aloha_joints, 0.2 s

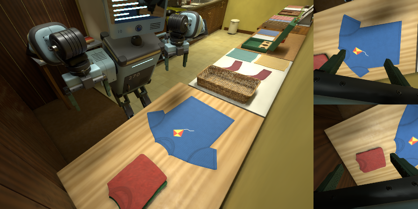R joints 11 134 32 82 131 -101 16, 457 -422 415, 0 0 -100, 0 100 0, 110. L joints 148 15 -81 86 118 -107 58, 439 31 380, 0 0 -100, 34 94 0, 91. Torso joints 390. Base. Camera 943 -495 766, -59 45 -67, 63 77 -4
[2.576, 0.260, -1.421, 1.505, 2.066, -1.862, 1.009, 0.83, 0.185, 2.333, 0.560, 1.439, 2.281, -1.765, 0.278, 1.00, 0.390, 0.000, 0.000, 0.000]

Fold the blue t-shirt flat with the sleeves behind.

[2.510, 0.359, -1.439, 1.638, 2.022, -1.817, 0.876, 0.77, 0.182, 2.333, 0.559, 1.441, 2.281, -1.763, 0.278, 1.00, 0.391, 0.000, 0.000, 0.000]
